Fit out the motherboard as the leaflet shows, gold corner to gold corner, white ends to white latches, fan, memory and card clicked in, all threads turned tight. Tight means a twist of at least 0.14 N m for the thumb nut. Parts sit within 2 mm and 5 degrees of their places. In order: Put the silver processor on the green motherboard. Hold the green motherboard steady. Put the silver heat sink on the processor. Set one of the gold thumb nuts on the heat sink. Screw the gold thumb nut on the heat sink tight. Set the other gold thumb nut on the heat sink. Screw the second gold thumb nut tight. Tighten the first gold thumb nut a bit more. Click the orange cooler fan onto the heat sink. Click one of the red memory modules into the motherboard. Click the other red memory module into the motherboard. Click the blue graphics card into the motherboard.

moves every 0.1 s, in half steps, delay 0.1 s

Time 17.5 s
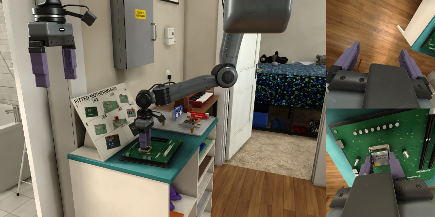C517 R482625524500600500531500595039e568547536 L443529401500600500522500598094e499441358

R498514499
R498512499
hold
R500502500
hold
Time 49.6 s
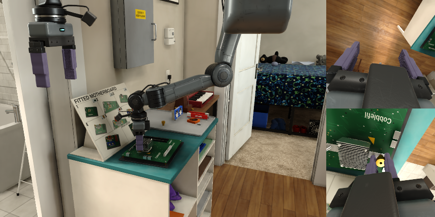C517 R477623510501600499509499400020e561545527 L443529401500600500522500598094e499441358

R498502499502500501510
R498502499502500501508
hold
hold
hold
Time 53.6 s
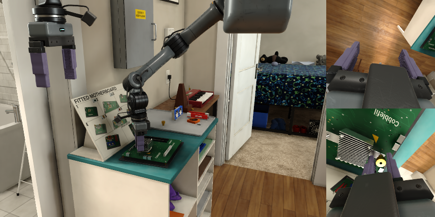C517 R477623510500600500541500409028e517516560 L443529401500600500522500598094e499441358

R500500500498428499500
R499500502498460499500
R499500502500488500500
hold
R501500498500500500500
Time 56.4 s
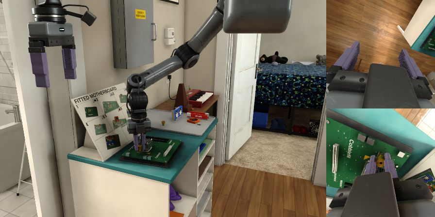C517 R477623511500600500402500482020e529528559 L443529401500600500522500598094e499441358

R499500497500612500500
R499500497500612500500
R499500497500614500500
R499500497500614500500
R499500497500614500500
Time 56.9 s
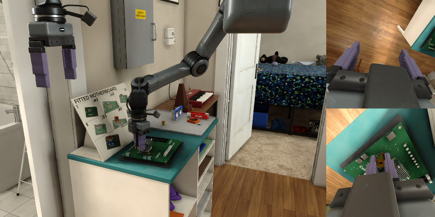C517 R477623510500600500447500585020e541538552 L443529401500600500522500598094e499441358

R499500497500614500500
R498500499500612500500
R498500499500612500500
R498502499500614500500
R498502499500614500500
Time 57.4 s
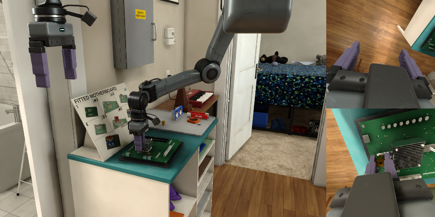C517 R477623510500600501541499591020e551543546 L444529401500600500522500598094e499441358

R498502499500614500500
R498502499500614500500
R498502499499612502500
R498502499499612502500
R500502500500614500500
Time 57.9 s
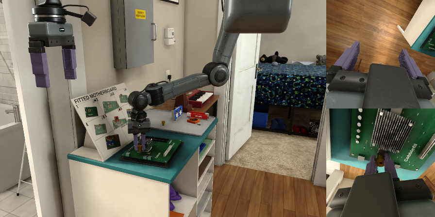C517 R477623510500600500600499505020e559545538 L443529401500600500522500598094e499441358

R500502500500614500500e507500477
R500502500500612500500
R500502500500612500500
R500502500500610500500
R500502500500594500500e497496476
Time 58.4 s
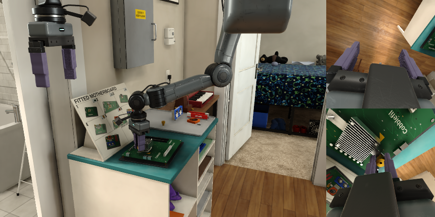C517 R477623510501600500542500409020e561545528 L443529401500600500522500598094e499441358

R500502500500572500500
R500502500500540500500e499498496
hold
R500502500500502500500
hold
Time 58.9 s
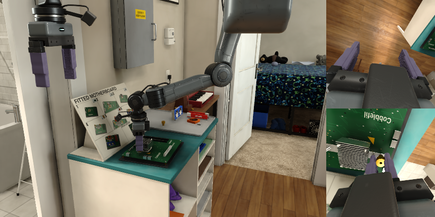C517 R477623510501600500508500400020e560545527 L443529401500600500522500598094e499441358

R500502500500498500510
R500502500500498500508
hold
hold
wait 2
R498498499499492502500
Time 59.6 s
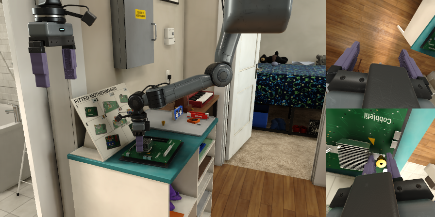C517 R477624511501600500508500400028e560545527 L443529401500600500522500598094e499441358

R498498499499470502500
R500500500500444500500
R498500499500418500500
R498500499500400500500
R500500500499392502500
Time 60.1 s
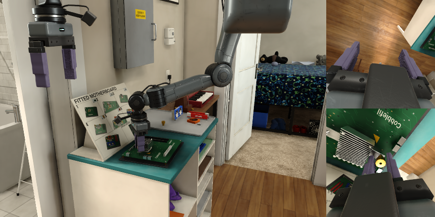C517 R477624510501600500555500417028e561545532 L443529401500600500522500598094e499441358

R499500502499390502500
R500500500500392500500
R500498500498392499500
R501500498498392499500
R500500500500392500500
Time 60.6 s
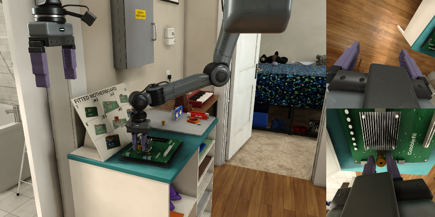C517 R477623510500600500600500507028e559545538 L443529401500600500522500598094e499441358

R500500500500392500500
R500500500498392499500
R499500502498392499500e466490527
R498500499500392500500
R498500499500392500500
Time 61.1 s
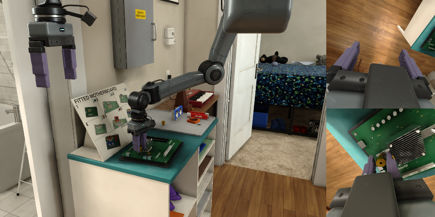C517 R477624510500600500543500590028e552543546 L443529401500600500522500598094e499441358

R501500498501392498500
R502500501501392498500
R500500500498390499500
R500500500498390499500
R500500500500392500500
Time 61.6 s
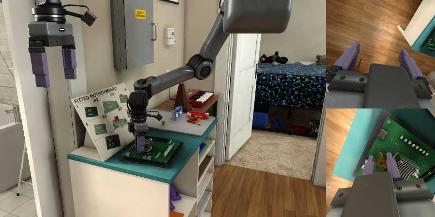C517 R477624510500600500443500582028e540537553 L443529401500600500522500598094e499441358

R500500500500392500500
R500500500500396500500
R499500502500410500500
R499500502501432498500
R500500500501462498500
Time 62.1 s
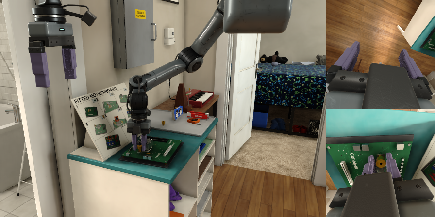C517 R477624511500600500400500502028e531530558 L443529401500600500522500598094e499441358

hold
hold
hold
R501498498500500500495
hold
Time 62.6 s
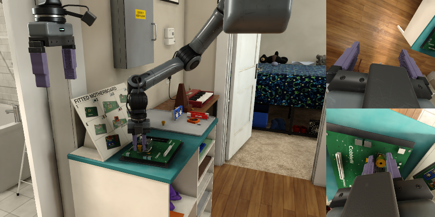C517 R477624510500600500400500491028e531530558 L443529401500600500522500598094e499441358

R500500500
hold
hold
R498500499500500500495
hold
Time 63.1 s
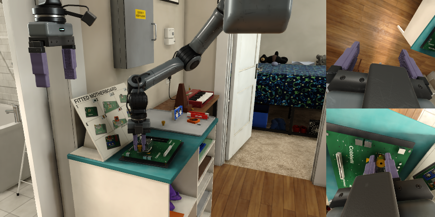C517 R477624510500600500400500491020e531530558 L443529401500600500522500598094e499441358

R500500500499500502495
hold
hold
R500500500500506500500
R500500500500528500500
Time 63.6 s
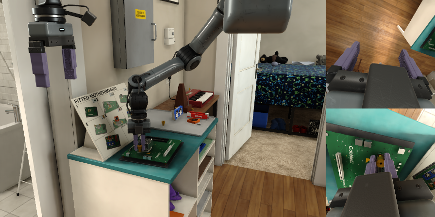C517 R477624510500600500400500491020e531530558 L443529401500600500522500598094e499441358

R500500500500556500500
R500500500500584500500
R500500500500602500500
R500500500500608500500
R500500500500610500500
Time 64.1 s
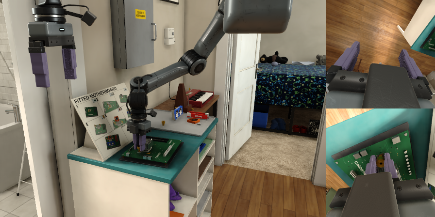C517 R477624510500600500425500567020e539536554 L443529401500600500522500598094e499441358

R500500500500612500500
R500500500500610500500
R500500500500610500500e538520473
R500500500500610500500
R500500500500610500500
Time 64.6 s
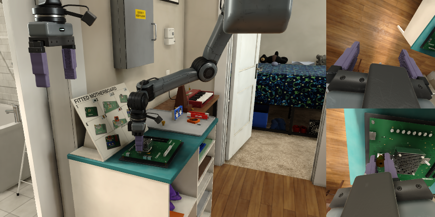C517 R477624510500600501522499598020e550542546 L443529401500600500522500598094e499441358

R500500500500612500500
R500500500500610500500
R500500500500610500500
R500500500500610500500
R498500499500610500500
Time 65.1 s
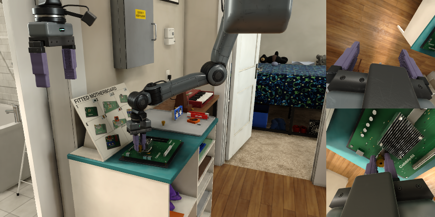C517 R477624510501600501593499538020e557545540 L443529401500600500522500598094e499441358

R498500499500610500500
R498500499500612500500e509500480
R498500499500612500500
R498502499500608500500
R498500499500590500500
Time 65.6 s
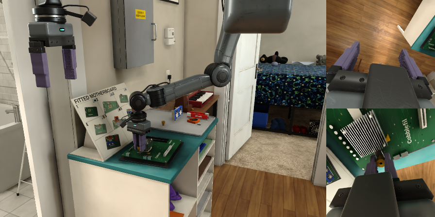C517 R477624510501600500578499437020e561546533 L444529401500600500522500598094e499441358

R498500499500570500500
R498500499500540500500
hold
hold
R498500499500498500510
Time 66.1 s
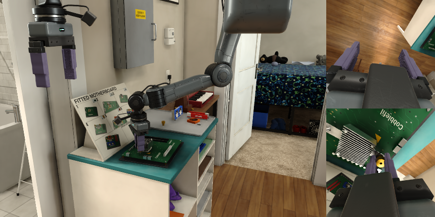C517 R477624510501600500544499410020e561545529 L443529401500600500522500598094e499441358

R498500499500500500508
hold
hold
R500498500
R502486501
R500470500
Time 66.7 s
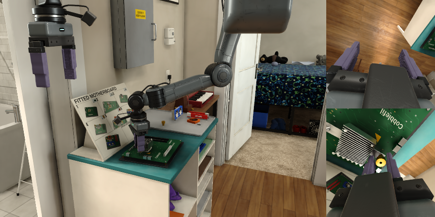C517 R477623510501600500544499410028e560545529 L443529401500600500522500598094e499441358

R500462500500498500500
R501460504500494500500
R506466527500478500500
R512476552500458500500
R519488571500440500500
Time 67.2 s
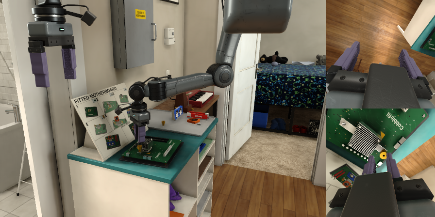C517 R477613514500600500555500416028e563546533 L443529401500600500522500598094e499441358

R520496580500430500500
R519500584500428500500
R519500584500428500500
R519500584500428500500
R519500584500428500500
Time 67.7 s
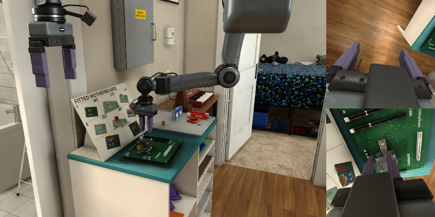C517 R483612537500600500595500469028e572548540 L443529401500600500522500598094e499441358

R519500584500426500500
R519500584500426500500
R519500584500428500500
R519500584500428500500
R519500584501428498500e486498523
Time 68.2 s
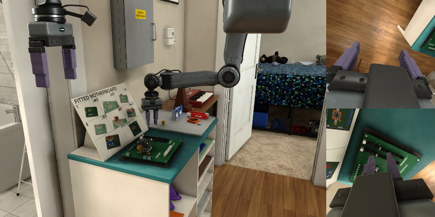C517 R488612560500600500593500538028e575548542 L443529401500600500522500598094e499441358

R519500584503428499500e482496530
R518500586500426500500e481496532
R521500585500426500500e481496534
R519500582500428500500e480494542
R519500584500428500500e481490553
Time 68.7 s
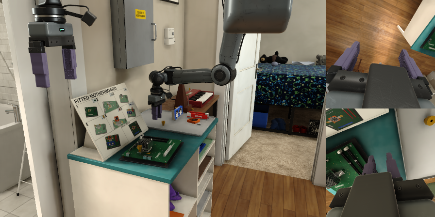C517 R494612586500600500539500592028e570547552 L443529401500600500522500598094e499441358

R519500584500428500500e483484564
R519500584501428498500
R519504584500428500500
R518510581500430500500
R516528566500442500500
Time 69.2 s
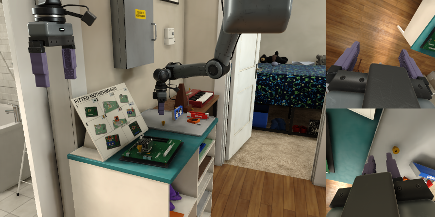C517 R498614609500600500471500596028e568540574 L443529401500600500522500598094e499441358

R512546548500458500500
R508554526500476500500
R503548511500490500500
R499528504
R499508502501500503500
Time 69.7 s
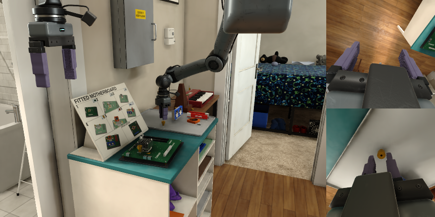C517 R500625617500600500451501587028e568535584 L443529401500600500522500598094e499441358

hold
R501500498500500500500
hold
R498502499
R502514501500506500500
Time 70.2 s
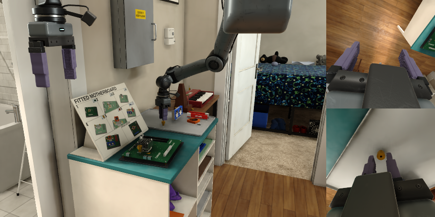C517 R500625617500600500451500587028e568535584 L443529401500600500522500598094e499441358

R502524501500510500500
R501528498
R498526499500502500500
R500516500
hold
